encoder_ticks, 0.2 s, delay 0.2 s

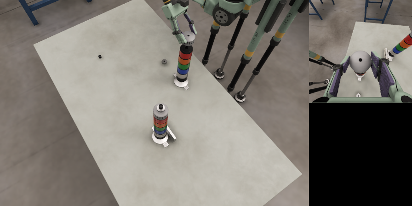R joints 73 90 -49 122 -37 87 -33, 518 60 355, -10 70 -71, 99 13 0, 56. Torso joints 614. Base. Camera 1010 578 1117, -24 -38 -89, -84 55 -1
2880,3073,1495,3437,1625,3042,1675,56,614,0,0,2048

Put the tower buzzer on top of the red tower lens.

2897,3027,1455,3481,1583,3028,1663,50,614,0,0,2048
